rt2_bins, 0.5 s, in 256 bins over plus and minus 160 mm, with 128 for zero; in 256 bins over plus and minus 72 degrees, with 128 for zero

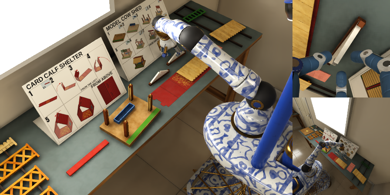R 612 -180 59, -7 -41 -91, 100 -7 -4, 34, tips 0 -25 147, 21 13 147, -21 13 147. Base. Camera -176 916 1207, 44 -49 -75, -74 -67 0

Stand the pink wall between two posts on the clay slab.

0 128 130 133 128 128 128 194 128 128 128 128 128 128 128 128 128 128 128 128
